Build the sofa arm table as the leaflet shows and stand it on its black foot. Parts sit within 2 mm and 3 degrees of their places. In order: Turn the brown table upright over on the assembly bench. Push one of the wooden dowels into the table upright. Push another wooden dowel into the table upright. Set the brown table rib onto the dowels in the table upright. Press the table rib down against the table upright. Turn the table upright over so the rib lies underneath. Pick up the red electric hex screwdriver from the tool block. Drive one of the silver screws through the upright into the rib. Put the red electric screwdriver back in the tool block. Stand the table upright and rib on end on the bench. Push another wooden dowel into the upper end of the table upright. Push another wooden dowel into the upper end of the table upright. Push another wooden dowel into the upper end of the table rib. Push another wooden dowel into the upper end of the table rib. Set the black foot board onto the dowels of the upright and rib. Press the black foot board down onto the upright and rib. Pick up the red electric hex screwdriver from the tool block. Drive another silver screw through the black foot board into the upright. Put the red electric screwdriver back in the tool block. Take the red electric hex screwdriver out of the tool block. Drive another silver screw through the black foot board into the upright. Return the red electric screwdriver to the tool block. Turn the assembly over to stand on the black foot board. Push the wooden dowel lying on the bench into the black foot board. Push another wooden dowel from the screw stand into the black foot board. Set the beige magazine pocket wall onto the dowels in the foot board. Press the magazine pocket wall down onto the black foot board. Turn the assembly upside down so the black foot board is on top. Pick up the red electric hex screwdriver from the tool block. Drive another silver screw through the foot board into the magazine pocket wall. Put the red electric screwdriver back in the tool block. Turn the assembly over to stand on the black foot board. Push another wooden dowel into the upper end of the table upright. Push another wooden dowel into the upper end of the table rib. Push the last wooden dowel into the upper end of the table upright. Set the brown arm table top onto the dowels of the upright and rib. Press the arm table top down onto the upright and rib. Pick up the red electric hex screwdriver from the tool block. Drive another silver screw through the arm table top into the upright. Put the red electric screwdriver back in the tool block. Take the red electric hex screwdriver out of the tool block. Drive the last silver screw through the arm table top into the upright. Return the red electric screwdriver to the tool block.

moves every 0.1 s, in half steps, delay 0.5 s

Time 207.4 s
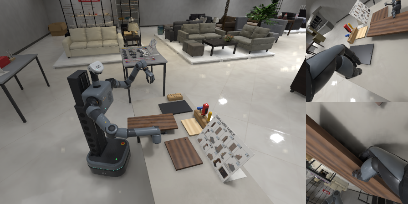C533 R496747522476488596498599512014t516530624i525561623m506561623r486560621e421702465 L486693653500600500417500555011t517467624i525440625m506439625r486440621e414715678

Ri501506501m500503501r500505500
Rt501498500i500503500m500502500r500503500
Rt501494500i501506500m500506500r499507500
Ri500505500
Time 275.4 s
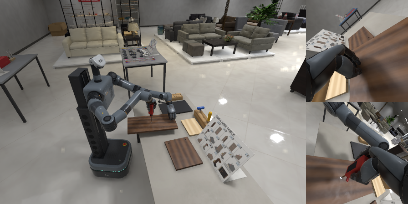C533 R490704539501600499538501593036t518522623i526573624m506576625r486568621e426668449 L539739549505599489464512593010t517466623i525440625m506439625r486440621e453700619

Rm499477492
R504500499500508500500
Lt500504501
R502500500500510500500
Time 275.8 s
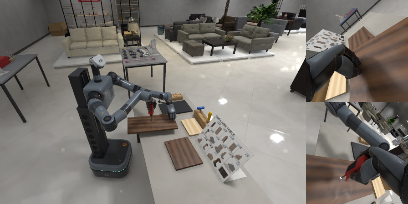C533 R490704539501600498536501593036t517522623i526573624m506577625r486568621e426668449 L539739549505599489464512593010t517466623i525440625m506439625r486440621e453700619

hold
Lt500504500
Lt500504500
hold
R503500497500508500500
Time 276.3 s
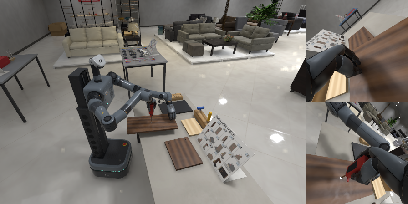C533 R490704539501600499535501594036t516523623i526573624m506577625r486568621e426668449 L539739549505599489464512593010t517465624i525440625m506439625r486440621e453700619

R501500498500506500500 Lt499504501
R502500500500504502500
R502500500
hold
